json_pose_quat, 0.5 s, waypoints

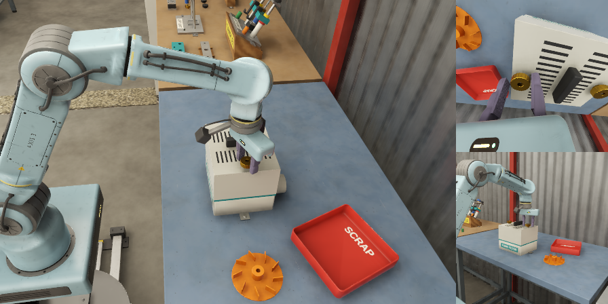R 572 -16 167, -1 1 -100, -42 91 1, 39. Base. Camera 437 -581 715, 13 72 -68, 99 -15 3
{"arm": {"position": [0.572, -0.016, 0.167], "rotation": [0.002, 0.217, -0.976, -0.004], "gripper": 0.039}, "base": [0.000, 0.000, 0.000]}

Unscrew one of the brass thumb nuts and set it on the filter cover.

{"arm": {"position": [0.591, -0.017, 0.167], "rotation": [0.004, -0.307, -0.952, -0.001]}}
